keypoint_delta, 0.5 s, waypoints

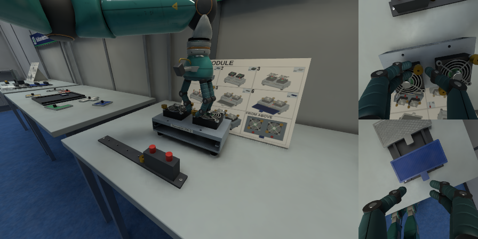R 424 55 -49, 20 96 17, 60 1 -80, 47, tips 0 -33 145, 12 31 146, -12 31 146. L 48 128 348, 0 100 1, -70 0 71, 26, tips 0 22 145, 12 -21 146, -12 -21 147. Base. Head 32 25. Camera 248, 0 42 91, 100 0 0

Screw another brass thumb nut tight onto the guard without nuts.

R500499499497501504503501497t500500500i500500500m500500500 L500500499482501474518501529t500500500i500500500m500499500 E500500
